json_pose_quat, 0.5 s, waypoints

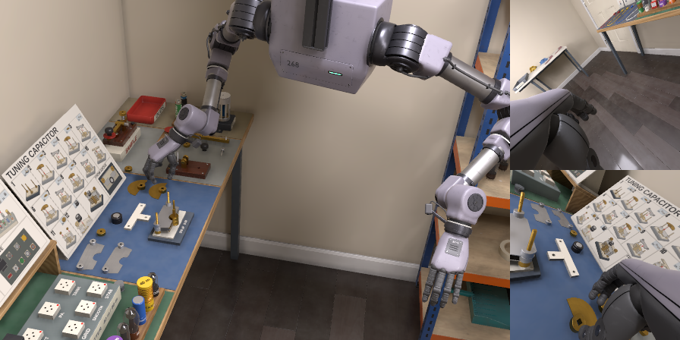R 181 -453 57, 4 -3 -100, 78 -63 4, 38, tips 15 20 124, 23 74 126, 5 74 125, -11 40 66, -27 37 60. L 328 449 126, 0 0 -100, -100 0 0, 96, tips 15 12 123, 26 -105 124, 5 -106 125, -16 -106 122, -40 -102 103. Base. Camera 1492 469 1158, -76 -34 -56, -43 90 4
{"right": {"position": [0.181, -0.453, 0.057], "rotation": [0.019, 0.901, 0.433, 0.010], "gripper": 0.038, "thumb": [0.015, 0.020, 0.124], "index": [0.023, 0.074, 0.126], "middle": [0.005, 0.074, 0.125], "ring": [-0.011, 0.040, 0.066], "little": [-0.027, 0.037, 0.060]}, "left": {"position": [0.328, 0.449, 0.126], "rotation": [0.000, 0.707, -0.707, 0.000], "gripper": 0.096, "thumb": [0.015, 0.012, 0.123], "index": [0.026, -0.105, 0.124], "middle": [0.005, -0.106, 0.125], "ring": [-0.016, -0.106, 0.122], "little": [-0.040, -0.102, 0.103]}, "base": [0.000, 0.000, 0.000]}

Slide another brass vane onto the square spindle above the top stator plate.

{"right": {"position": [0.181, -0.452, 0.016], "ring": [-0.012, 0.040, 0.065], "little": [-0.027, 0.037, 0.059]}}
